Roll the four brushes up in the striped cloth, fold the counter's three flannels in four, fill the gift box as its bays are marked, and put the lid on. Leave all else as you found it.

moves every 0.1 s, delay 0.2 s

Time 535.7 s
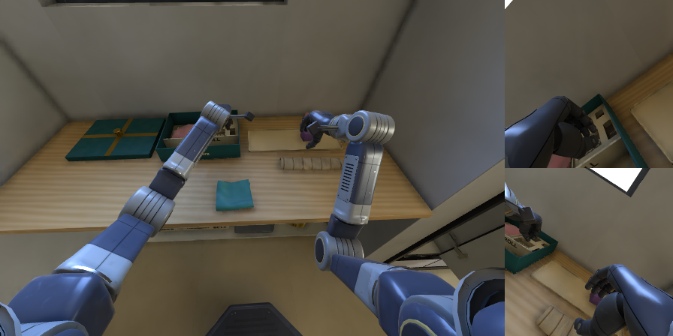C548 R544600373482594529486469594050t515514625i521579625m504580625r487579622l473582609e554622288 L474617411498594534504534406003t515462625i521444625m504444625r488444622l473442609e440599301

R506514509492503497500e527490507
R511516508493504496500e526489505
R514518506493505496500e524490502
R516519504493506496500e522490501
R516518502493506496500e520491501
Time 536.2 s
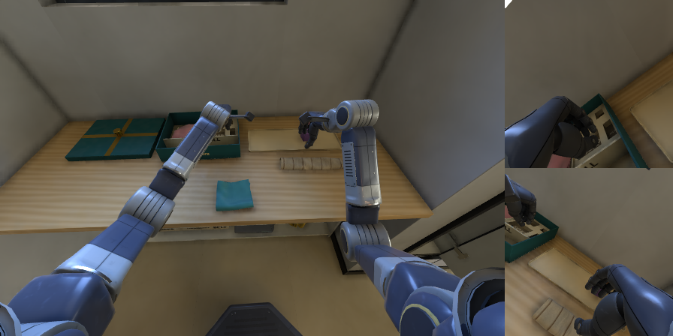C548 R547609379490599514490485598050t515514625i521579625m504580625r487579622l473582609e571615292 L474617411498594534504534406003t515462625i521444625m504444625r488444622l473442609e440599301

R516516501494505496500e518492501
R516513500495504496500e515493500
R514511499496504497500e511494499
R510508498497503498500e508495499
R506505498498502499500e505497500
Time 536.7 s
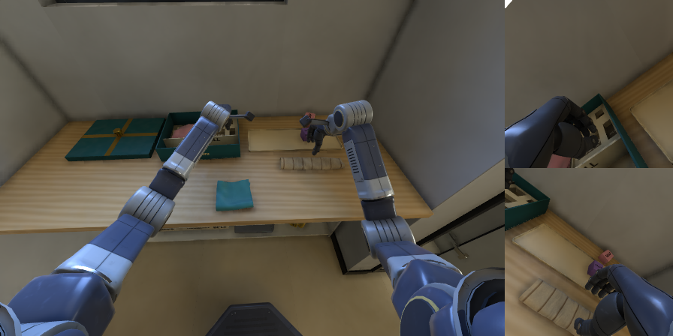C548 R556618380498600502499498600050t515514625i521579625m504580625r487579622l473582609e581610292 L474617411498594534504534406003t515462625i521444625m504444625r488444622l473442609e440599301

R502502499e502498501
hold
hold
hold
hold
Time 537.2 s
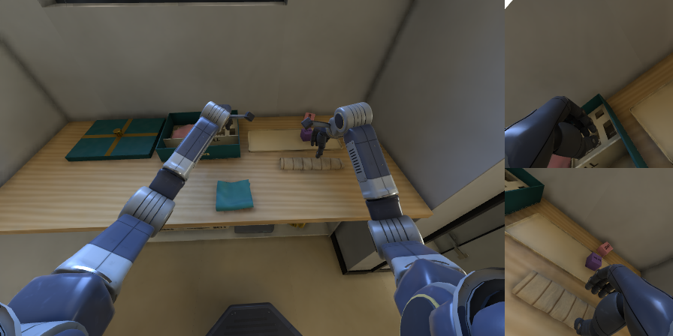C548 R559621380500600500502500600050t515514625i521579625m504580625r487579622l473582609e582610291 L474617411498594534504534406003t515462625i521444625m504444625r488444622l473442609e440599301

L500498493t500504500i500497500m500497500r500496500l500496500
L501497487501500500500t500512500i500488500m500488500r500492500l499490500
L501497481t500520500i500485500m500483500r500480500l500483500
L501496476501500500500t500525499i500480500m500480500r500476500l501479501
L501495473501499500500t500527499i500474500m500479500r500473500l499475499
L502495471501499500500t500528500i500470500m500476501r500480501l500478496
